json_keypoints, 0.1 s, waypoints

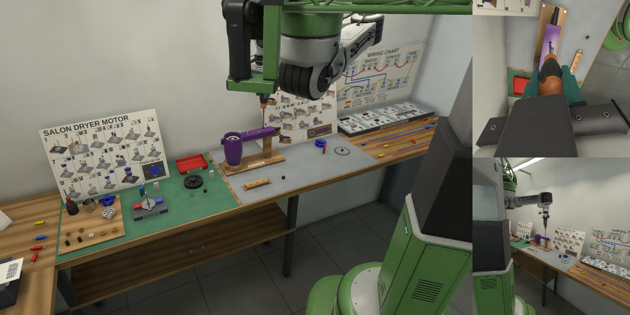R 522 -376 331, 0 0 -100, -89 45 1, 33. Base. Camera 268 768 793, 26 -79 -55, -96 -29 -3
{"arm": {"points": [522.2, -376.7, 451.0, 545.2, -388.2, 330.9, 498.0, -364.2, 331.2]}, "base": [0.0, 0.0, 0.000]}

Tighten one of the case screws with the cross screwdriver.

{"arm": {"points": [518.5, -375.1, 455.4, 540.6, -379.4, 335.5, 497.4, -371.8, 335.3]}, "base": [-0.3, -0.3, 0.000]}
